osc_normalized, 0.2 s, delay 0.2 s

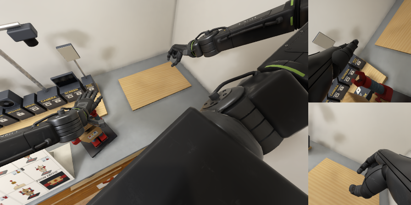R 403 -440 1135, 26 28 -92, 93 -31 17, 17, tips 12 19 104, 12 60 105, 6 37 62, -8 33 55, -18 33 50. L 462 -36 1063, 21 -2 -98, -80 57 -19, 25, tips 47 -87 62, 23 -121 81, 4 -129 85, -15 -122 82, -34 -104 71. Base. Head -43 57. Camera 104 -50 1529, 39 -37 -84, -68 -73 0

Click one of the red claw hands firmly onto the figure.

[0.000, 0.000, 0.000, 0.000, 0.000, 0.000, 0.59, 0.000, 0.000, 0.000, 0.000, 0.000, 0.000, 0.000, 0.000, 0.000, 0.000, 0.000, 0.000, 0.000, 0.000, 0.000, 0.000, -0.016, -0.050, 0.019, -0.037, -0.057, 0.39, 0.000, 0.000, 0.000, 0.000, 0.000, 0.000, 0.000, 0.000, 0.000, 0.000, 0.000, 0.000, 0.000, 0.000, 0.000, 0.000, 0.000, 0.000, 0.000, 0.000]
